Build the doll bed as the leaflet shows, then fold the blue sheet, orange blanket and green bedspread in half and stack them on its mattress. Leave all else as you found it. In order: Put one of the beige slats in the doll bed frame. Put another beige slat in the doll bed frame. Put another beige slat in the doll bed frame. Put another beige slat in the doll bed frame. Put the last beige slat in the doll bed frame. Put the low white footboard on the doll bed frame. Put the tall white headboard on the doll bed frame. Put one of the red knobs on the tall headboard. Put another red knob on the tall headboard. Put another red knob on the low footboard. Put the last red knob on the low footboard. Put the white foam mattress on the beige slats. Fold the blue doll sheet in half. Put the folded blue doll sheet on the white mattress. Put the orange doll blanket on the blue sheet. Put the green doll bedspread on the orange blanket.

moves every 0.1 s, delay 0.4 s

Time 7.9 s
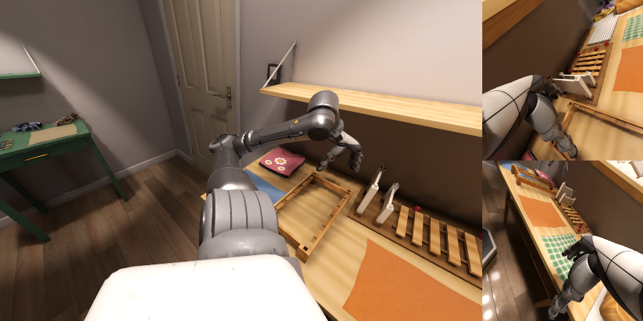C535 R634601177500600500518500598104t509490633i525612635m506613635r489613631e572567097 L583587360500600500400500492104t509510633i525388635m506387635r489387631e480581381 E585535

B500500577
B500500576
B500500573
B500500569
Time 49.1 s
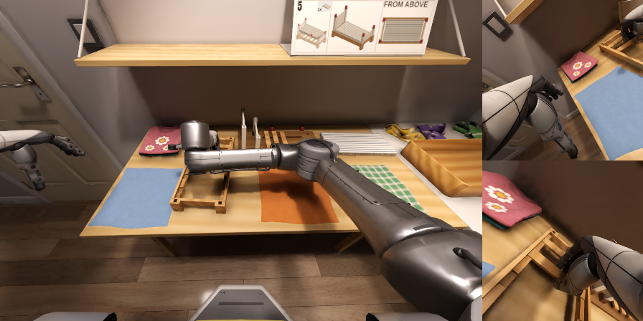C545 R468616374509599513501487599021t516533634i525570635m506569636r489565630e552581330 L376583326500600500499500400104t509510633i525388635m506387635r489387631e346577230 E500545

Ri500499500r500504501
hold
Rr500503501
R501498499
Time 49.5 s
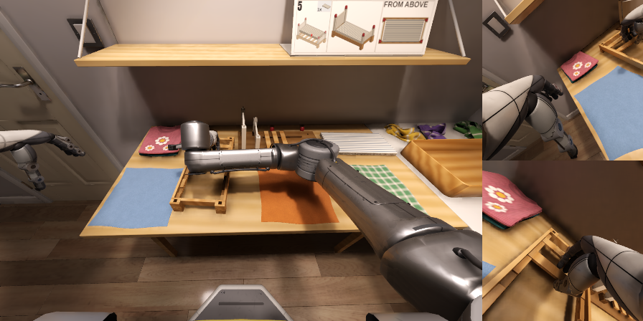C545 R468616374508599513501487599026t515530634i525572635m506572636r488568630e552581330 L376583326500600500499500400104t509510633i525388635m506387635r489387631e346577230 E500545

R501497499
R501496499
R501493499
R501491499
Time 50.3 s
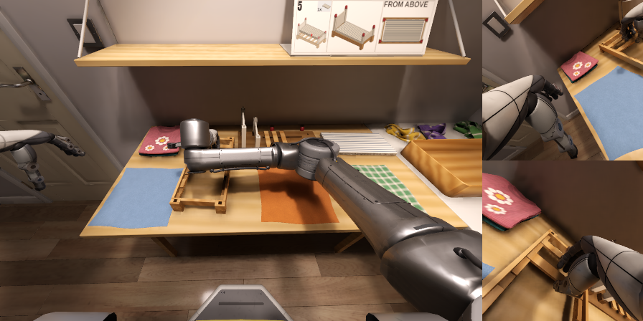C545 R468613374508599513501487599026t515530634i525571635m506572636r488572632e552580331 L376583326500600500499500400104t509510633i525388635m506387635r489387631e346577230 E500545

R501499499
hold
R502498498
R506497496499498501500
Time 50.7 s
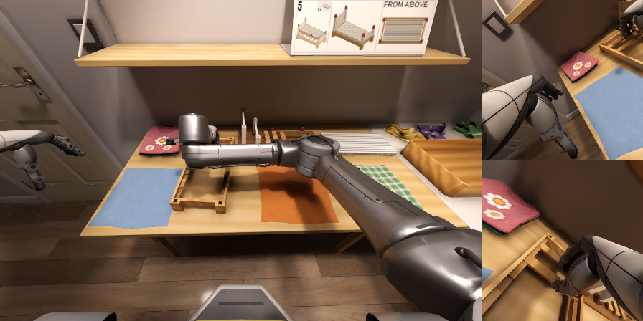C545 R468611374508599513501487599026t515530634i525571635m506572636r488572632e552578331 L376583326500600500499500400104t509510633i525388635m506387635r489387631e346577230 E500545

R512496494497495502500
R520493491496491502500
R525491488494489503500e536498500
R528491486493487503500
R531492487494486503500m500499500
R532494489495485502500
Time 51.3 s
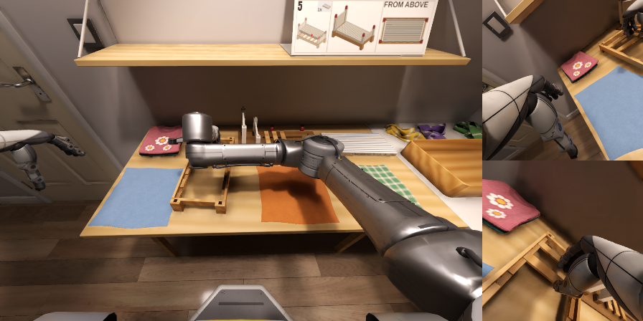C545 R472609372506599510496490599026t515530634i525571635m506572636r488572632e559579331 L376583326500600500499500400104t509510633i525388635m506387635r489387631e346577230 E500545

R534496492497484501500
R535498494498484500500
R535499495499484500500t500501500r500499500
R535500496499484500500e543494484
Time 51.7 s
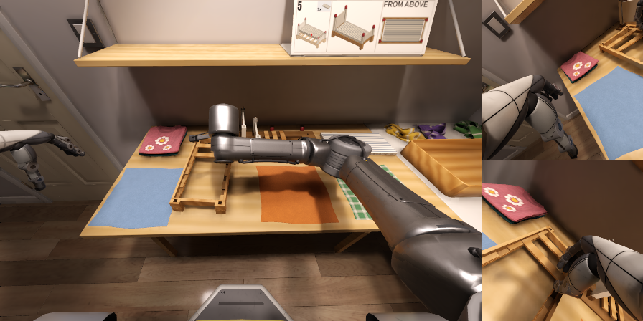C545 R484606367501600503476498597026t515530634i525571635m506572636r488572632e578579329 L376583326500600500499500400104t509510633i525388635m506387635r489387631e346577230 E500545

R536500496499484500500e543492482
R536500496500484500500i500499500e541493480
R535500496500484500500e539492479
R534500497499484500500
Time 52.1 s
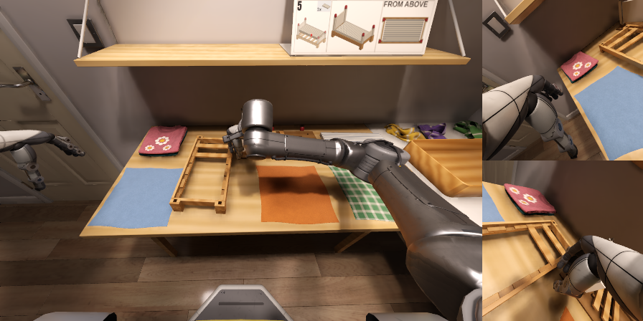C545 R498606364500600501453499588025t515530634i525571635m506571636r488572632e598578322 L376583326500600500499500400104t509510633i525388635m506387635r489387631e346577230 E500545

R533501499499484500500m500499499
R532501504500484501500
R530502508500484501500m500499500
R529503512500484500500
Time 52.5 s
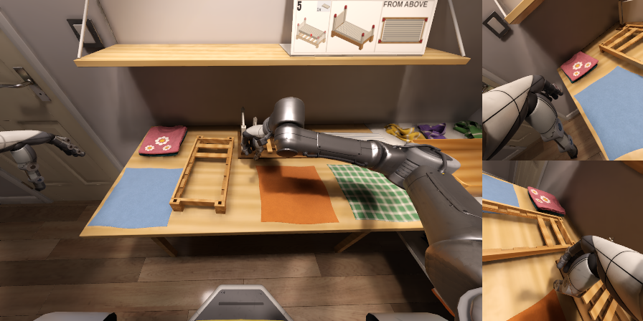C545 R513606363500600501432500574024t515531634i525570635m506571636r488571632e614574313 L375583326500600500499500400104t509510633i525388635m506387635r489387631e345577230 E500545

R528504514500484500500
R527504516500484500500
R527504516500484499500
R527504515500484499500
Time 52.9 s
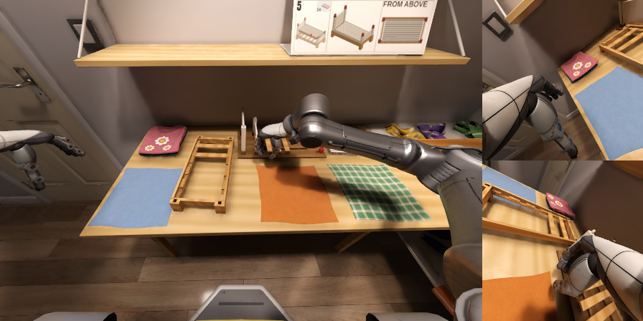C545 R527607365499600500416499555023t515531634i525570635m506570635r488571632e624569306 L375583326500600500499500400104t509510633i525388635m506387635r489387631e345577230 E500545

R527504515500484500500
R526503516500484500500
R525504517500485500500
R520504519500487499500
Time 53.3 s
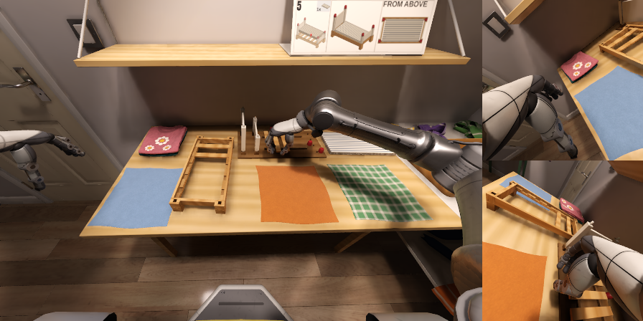C545 R539609372500600500405500533023t515531634i525570635m506570636r488571632e626566305 L375583326500600500499500400104t509510633i525388635m506387635r489387631e345577230 E500545

R515503520500490499500
R508502522500494499500
R504502525501497499500
R501502527501498499500
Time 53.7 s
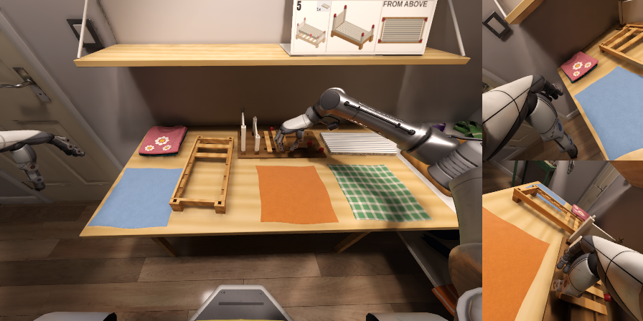C545 R550611380499600500400499510023t515531634i525570635m506570636r488571632e622566308 L375583326500600500499500400104t509510633i525388635m506387635r489387631e345577230 E500545

R500502527
R499502525501499500500
R499503523501499500500
R500504519
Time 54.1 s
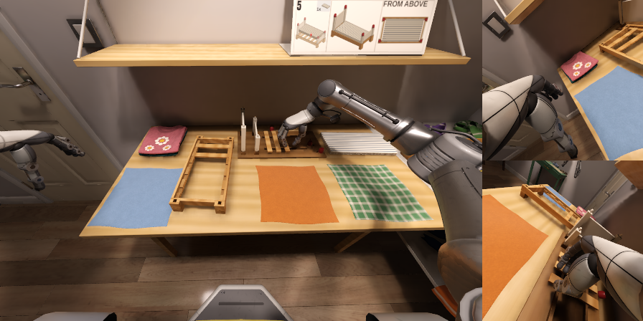C545 R553613390500600500400500501023t515531634i525570635m506570636r488571632e613567316 L375583326500600500499500400104t509510633i525388635m506387635r489387631e345577230 E500545

R500504513
R501504507
R501503503
hold
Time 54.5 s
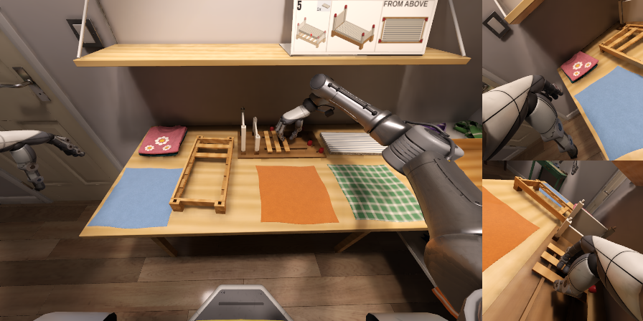C545 R552614401499600499400499499023t515531634i525570635m506570636r488571632e602566323 L375583326500600500499500400104t509510633i525388635m506387635r489387631e345577230 E500545

hold
hold
R501500499
R501502499
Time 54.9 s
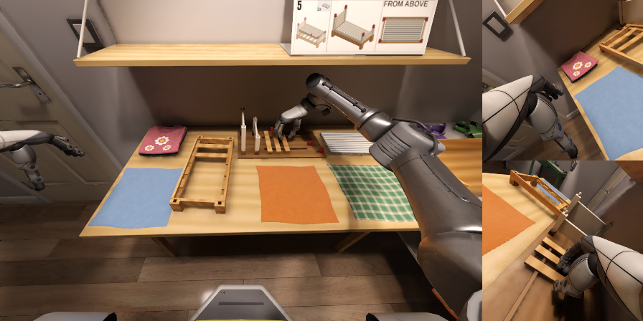C545 R553616405499600500400499499023t515531634i525570635m506570636r488571632e599566324 L375583326500600500499500400104t509510633i525388635m506387635r489387631e345577230 E500545

R500504499
R500504499
R501504499500499500500
R502503499
R503503499500500500500
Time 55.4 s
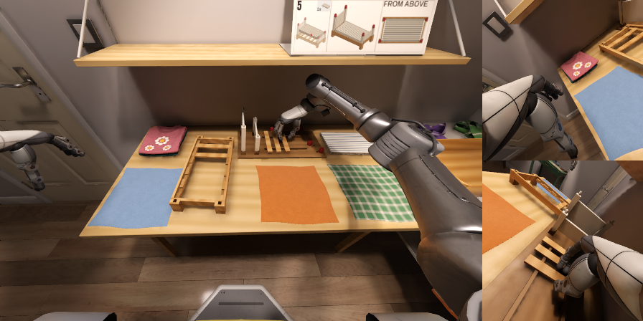C545 R553617405500600500400500499023t515531634i525570635m506570636r488571632e598567324 L375583326500600500499500400104t509510633i525388635m506387635r489387631e345577230 E500545

R504503498
R504503498
R503502499
hold
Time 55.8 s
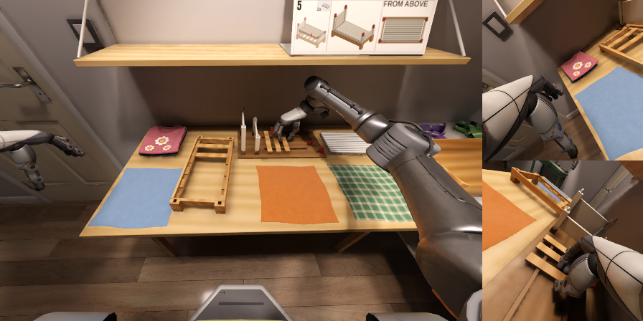C545 R553619405500600500400500499023t515531634i525570635m506570636r488571632e598568324 L375583326500600500499500400104t509510633i525388635m506387635r489387631e345577230 E500545

R501500499
hold
hold
Rt500502500i500499500m500498500r500498500
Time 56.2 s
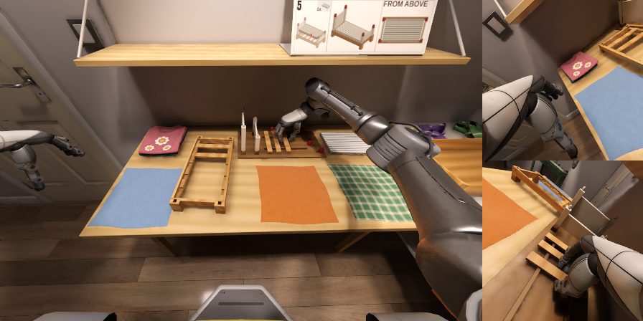C545 R554620405500600500400500499023t515531634i525570635m506570636r488571632e598568324 L375583326500600500499500400104t509510633i525388635m506387635r489387631e345577230 E500545

Rt501505500i500496500m500494500r500494500
Rt501505500
Rt500501500i500496501m500499500r500494500
Rt501506499i500499500m500498499
Rt501513496i499496498m500497498r500498499
Rt502520494i499493497m500495498r500497499
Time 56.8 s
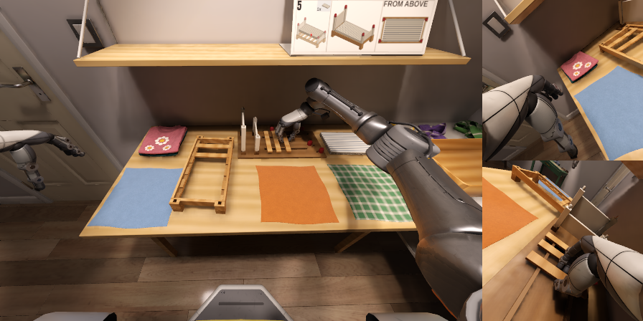C545 R554621405500600500400500499019t515532635i525568635m506567636r488567632e598568324 L375583326500600500499500400104t509510633i525388635m506387635r489387631e345577230 E500545

Rt502519494i499492497
Rt502518494i499490497m500493497
Rt502518495
Rt501518495
